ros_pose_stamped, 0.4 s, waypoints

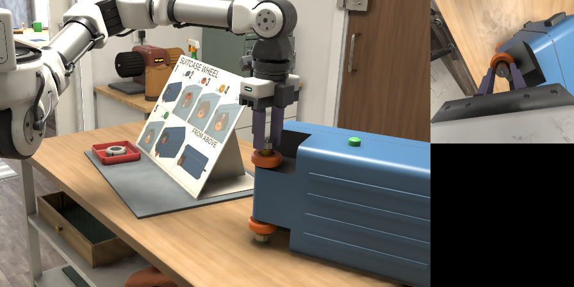R 673 -137 214, 0 0 -100, 100 4 0, 34. Camera 17 -795 519, 59 74 -32, 78 -62 2
pose: {position: {x: 0.6729, y: -0.1372, z: 0.2136}, orientation: {x: 0.691, y: 0.723, z: 0.000, w: 0.001}}
gripper: {position: 0.0338}

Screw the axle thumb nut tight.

pose: {position: {x: 0.6730, y: -0.1372, z: 0.2135}, orientation: {x: 0.691, y: 0.723, z: 0.000, w: 0.001}}
gripper: {position: 0.0000}
